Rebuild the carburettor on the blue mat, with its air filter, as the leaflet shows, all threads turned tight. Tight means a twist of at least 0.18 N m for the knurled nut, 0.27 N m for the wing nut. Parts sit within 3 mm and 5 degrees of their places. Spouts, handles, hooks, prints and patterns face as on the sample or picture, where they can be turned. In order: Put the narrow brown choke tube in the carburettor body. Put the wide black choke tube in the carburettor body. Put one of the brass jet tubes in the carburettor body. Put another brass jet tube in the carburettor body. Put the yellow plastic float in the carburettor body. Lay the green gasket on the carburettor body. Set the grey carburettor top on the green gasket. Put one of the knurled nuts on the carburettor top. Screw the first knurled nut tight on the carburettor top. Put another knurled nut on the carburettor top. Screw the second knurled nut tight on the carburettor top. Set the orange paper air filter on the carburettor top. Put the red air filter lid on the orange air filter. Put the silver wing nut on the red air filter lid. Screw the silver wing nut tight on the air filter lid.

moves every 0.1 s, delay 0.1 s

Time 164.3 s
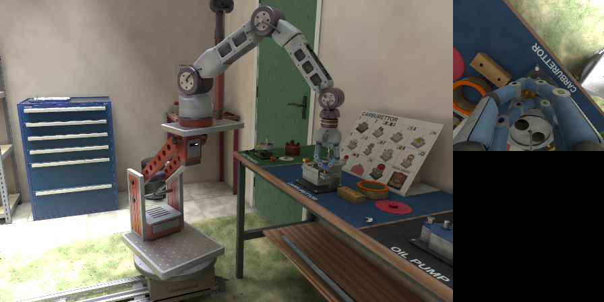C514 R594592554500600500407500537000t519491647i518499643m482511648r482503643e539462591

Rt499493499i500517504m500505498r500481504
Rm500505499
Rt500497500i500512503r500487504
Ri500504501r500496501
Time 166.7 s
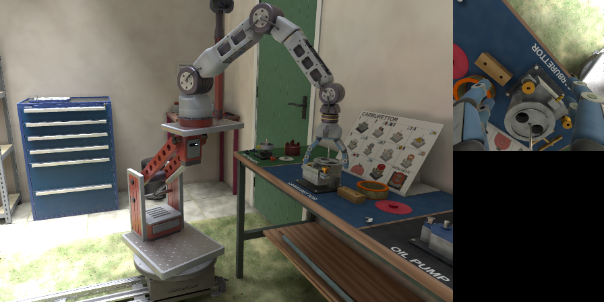C514 R594587554500600500407500537126t518429647i518571647m482571647r482429647e538460592

R505499500498494499500
R514496499495483497500
R522493498492474495500
R526491495491470494500
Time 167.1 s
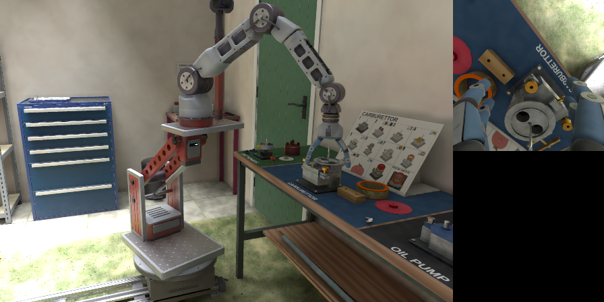C514 R598586554503600495402504522126t518429647i518571647m482571647r482429647e539459594

R528493494491470494500
R532498492491470494500
R531504493491471494500
R526508496491471494500
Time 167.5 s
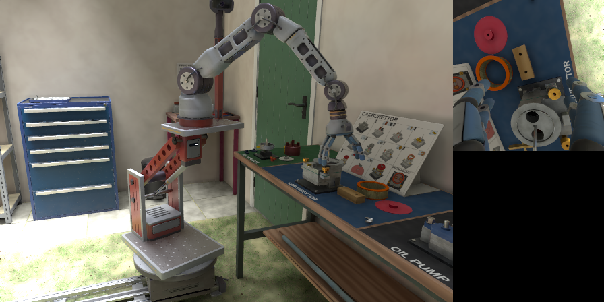C514 R611584551516598487403512477126t518429647i518571647m482571647r482429647e541461596

R519510498491471493500
R516511499491470494500
R514510499492473494500
R513509499493477495500
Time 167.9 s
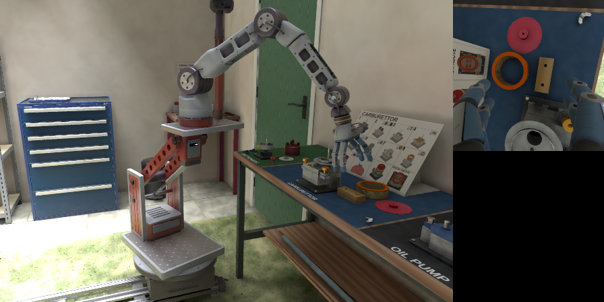C514 R620588550530594484423515438126t518429647i518571647m482571647r482429647e543464595

R512508499494480496500
R512508500494481496500
R512509500495482496500
R512510499495482496500
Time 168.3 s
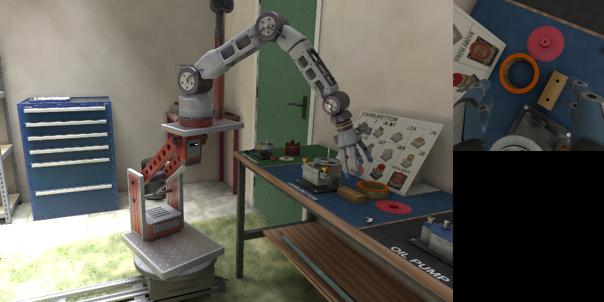C514 R625592551540590487445512417126t518429647i518571647m482571647r482429647e544468593

R513509499494481497500
R513510500494481497500
R514510500495481496500
R514510499495481496500
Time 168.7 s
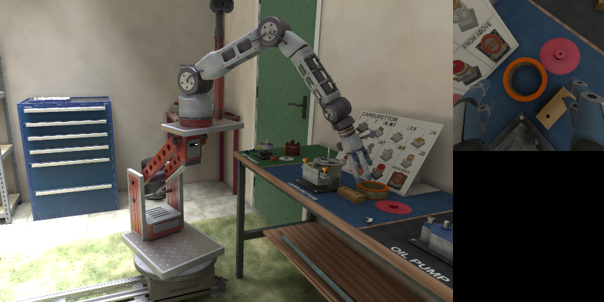C514 R631596551548588492469508405126t518429647i518571647m482571647r482429647e546474590

R515510499494480496500
R516512500494479496500
R513510500495483496500
R507505500497491498500
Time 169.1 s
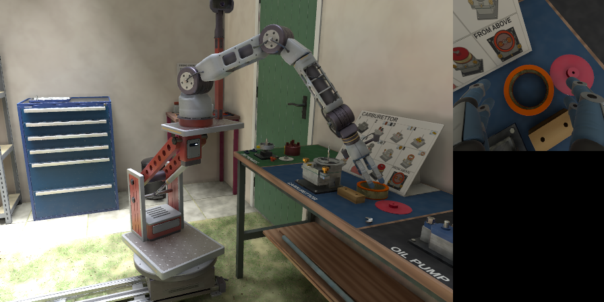C514 R637600551554584499498501400126t518429647i518571647m482571647r482429647e548481587

hold
hold
hold
R500513500
